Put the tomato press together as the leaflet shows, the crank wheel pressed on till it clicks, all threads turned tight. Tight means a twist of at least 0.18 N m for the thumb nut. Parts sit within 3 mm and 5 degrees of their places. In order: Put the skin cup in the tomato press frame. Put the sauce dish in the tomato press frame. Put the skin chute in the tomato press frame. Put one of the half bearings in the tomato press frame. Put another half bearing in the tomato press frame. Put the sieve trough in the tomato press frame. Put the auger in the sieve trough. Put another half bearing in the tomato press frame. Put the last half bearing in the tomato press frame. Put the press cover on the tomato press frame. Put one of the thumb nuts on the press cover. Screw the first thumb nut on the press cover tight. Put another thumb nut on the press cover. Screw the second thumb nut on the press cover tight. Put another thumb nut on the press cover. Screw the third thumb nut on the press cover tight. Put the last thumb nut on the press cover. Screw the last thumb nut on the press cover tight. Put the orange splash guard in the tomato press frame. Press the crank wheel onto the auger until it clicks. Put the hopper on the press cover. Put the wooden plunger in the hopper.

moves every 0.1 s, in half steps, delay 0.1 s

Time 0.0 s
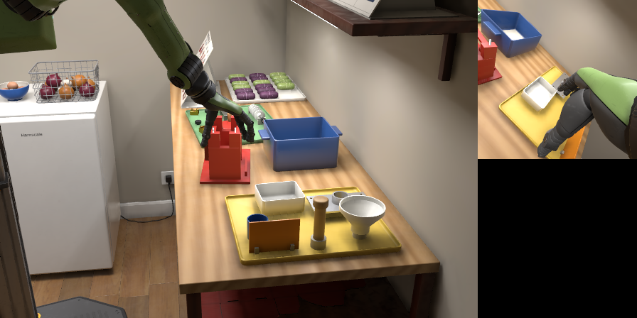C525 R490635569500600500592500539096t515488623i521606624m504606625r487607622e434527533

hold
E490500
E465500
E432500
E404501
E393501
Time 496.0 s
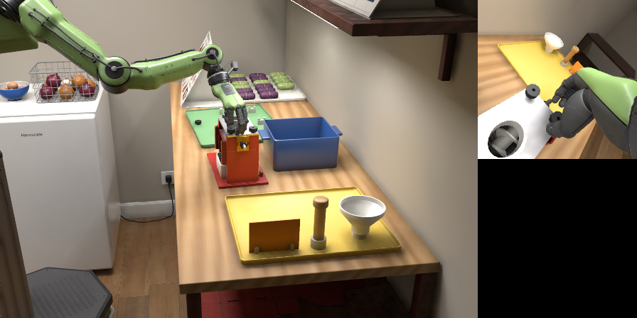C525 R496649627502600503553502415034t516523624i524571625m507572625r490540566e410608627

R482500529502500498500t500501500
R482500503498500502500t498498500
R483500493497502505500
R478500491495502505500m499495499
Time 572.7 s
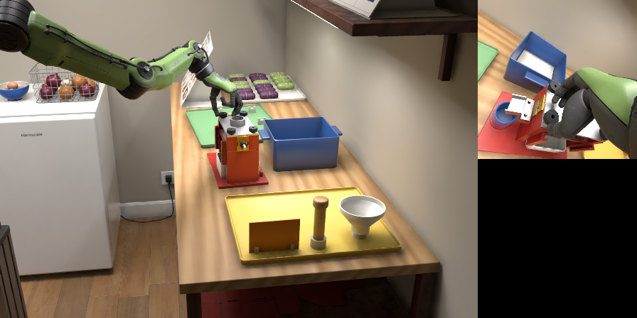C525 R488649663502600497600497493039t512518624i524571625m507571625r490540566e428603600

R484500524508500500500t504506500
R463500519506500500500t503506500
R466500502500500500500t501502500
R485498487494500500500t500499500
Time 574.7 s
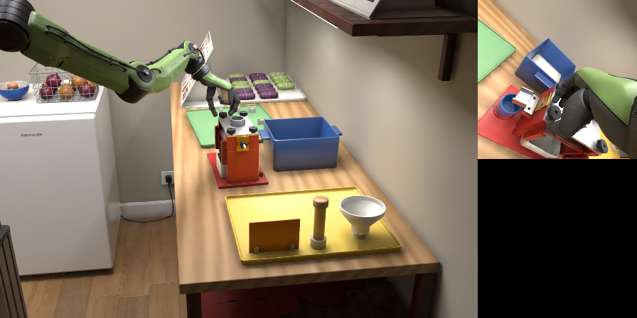C525 R486649663508598484598495519035t515522624i523572625m506572625r490540566e428605598

hold
R500500500499496499500
hold
hold
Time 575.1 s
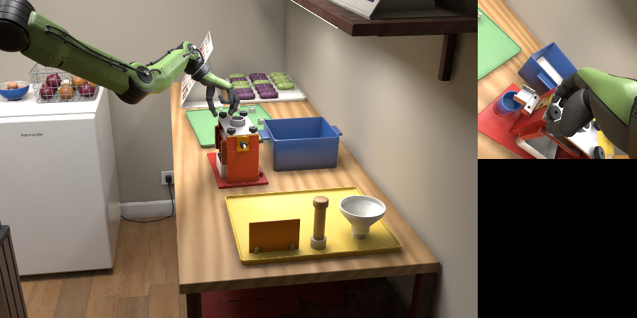C525 R486649663510598482597495524035t515522624i523572625m506572625r490540566e428605597

hold
Rt500504500i500497500m500496500
Rt500505500i500496500m500495500
Rm500495500
Rt500504500i500496500m500495500
Rt500504500i500496500m500495500
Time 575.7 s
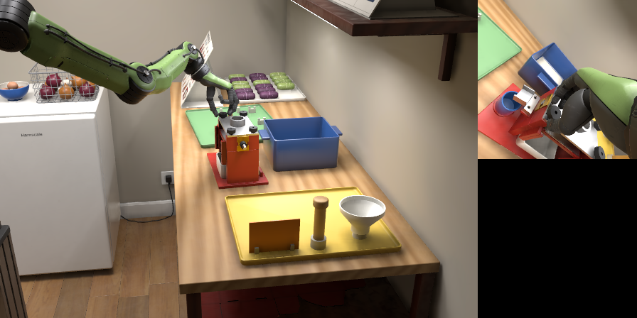C525 R486649663510598482597495524026t515526624i523568625m506567625r490540566e428605597

Rt500504500i500496500m500495500
Rt500499500i500496500m500500499
Ri500496501
Rt500502499i500501500m500498499
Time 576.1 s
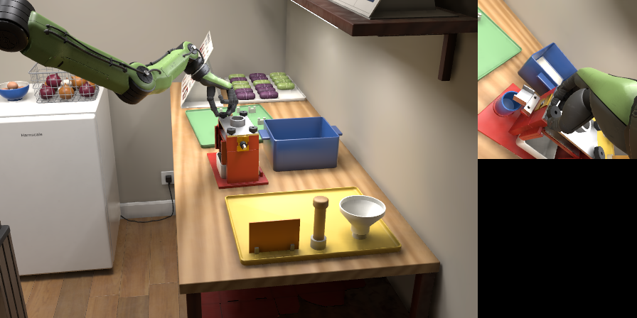C525 R486649663510598482597495524022t515527625i523564625m506565625r490540566e428605597

Rt501513497i499496498m500493498r500500499
Rt502521494i499492497m499489497r500500497
Rt501516496i499493498m500491497
R500500500501502501500t501517495i499492498m500491497r500500497
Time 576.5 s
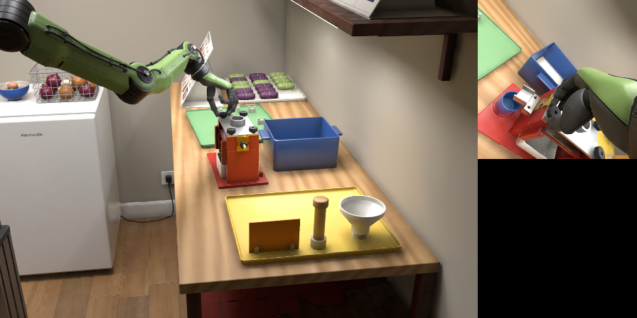C525 R486649663510598482597495524019t515529624i523563625m506563625r490540564e428605597

R500500500507514502500t501518494m500490496r500500497
R501498499513526505500t502519494
R501498499515532505500t502520494i499492497r500500497
R500498497517532503500r500501497
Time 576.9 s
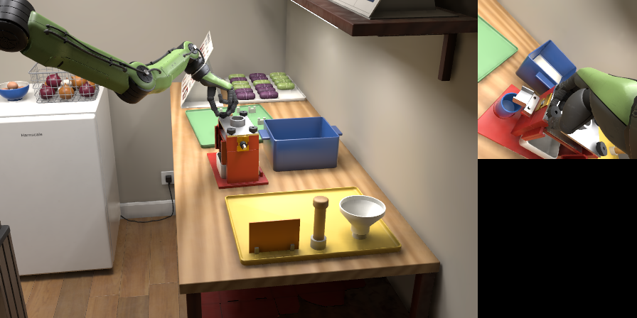C525 R486649663505599487599496512019t514530624i524563625m506563625r490540560e428604599

R500500497518532502500t505523492i498491497m499488495
R500498497518534502500t507525491i498490497m499486494r500501498
R500498497516534502500t508526490r500501498
R500500497516534502500
